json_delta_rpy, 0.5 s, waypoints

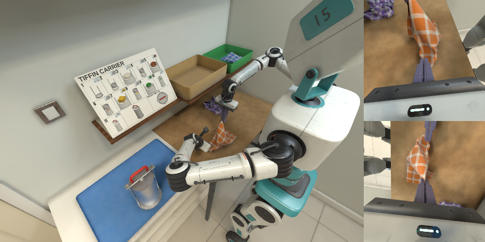R 426 -79 149, 0 0 -100, 100 4 0, 3. L 411 77 48, 1 -64 -76, -100 -1 -1, 2. Base. Camera 30 641 900, 54 -49 -69, -70 -71 -5

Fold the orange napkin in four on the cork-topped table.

{"right": {"position": {"x": -0.7, "y": -27.8, "z": 51.5}, "rotation": {"roll": -0.1, "pitch": 0.2, "yaw": -1.9}, "grip": 0.03}, "left": {"position": {"x": 6.5, "y": 7.8, "z": 90.9}, "rotation": {"roll": 0.0, "pitch": 0.2, "yaw": -0.1}, "grip": 0.02}}
